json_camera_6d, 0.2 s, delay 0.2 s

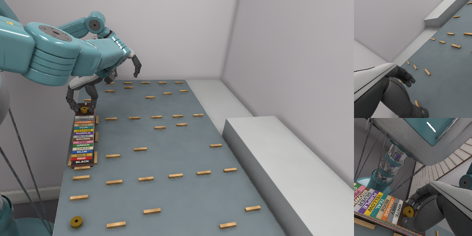R -302 -33 813, -10 84 53, -99 -10 -4, 28, tips 15 25 124, 24 69 125, 6 68 125. L -212 -183 1034, -10 85 52, -96 5 -26, 66, tips 15 -7 124, 21 -87 126, 4 -87 125. Base. Camera 512, 10 -85 -52
{"right": {"position": [-0.302, -0.033, 0.813], "rotation": [-0.015, 0.535, -0.845, -0.995, -0.095, -0.043], "gripper": 0.028, "thumb": [0.015, 0.025, 0.124], "index": [0.024, 0.069, 0.125], "middle": [0.006, 0.068, 0.125]}, "left": {"position": [-0.212, -0.183, 1.034], "rotation": [0.244, 0.528, -0.813, -0.965, 0.047, -0.259], "gripper": 0.066, "thumb": [0.015, -0.007, 0.124], "index": [0.021, -0.087, 0.126], "middle": [0.004, -0.087, 0.125]}, "base": [0.000, 0.000, 0.000]}

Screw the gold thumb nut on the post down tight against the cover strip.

{"right": {"position": [-0.301, -0.032, 0.811], "rotation": [0.055, 0.533, -0.845, -0.994, -0.053, -0.098], "gripper": 0.028, "thumb": [0.016, 0.026, 0.124], "index": [0.024, 0.068, 0.125], "middle": [0.006, 0.069, 0.125]}, "left": {"position": [-0.212, -0.183, 1.034], "rotation": [0.244, 0.528, -0.814, -0.965, 0.047, -0.258], "gripper": 0.065, "thumb": [0.015, -0.007, 0.124], "index": [0.021, -0.087, 0.126], "middle": [0.004, -0.087, 0.125]}, "base": [0.000, 0.000, 0.000]}
